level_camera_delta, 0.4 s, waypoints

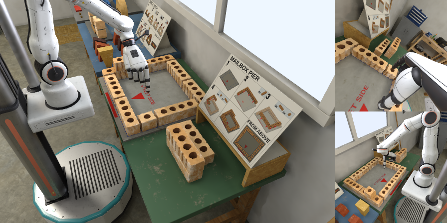R -140 762 1076, 4 100 3, 40 1 -92, 87, tips 22 -7 177, 21 140 178, 9 62 105, -14 57 94, -30 55 85. Base. Camera 961, -1 67 74, 100 1 0

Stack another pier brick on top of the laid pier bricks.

R572506370498499501499t500500500m500500500r500501499l500500500 B500500500
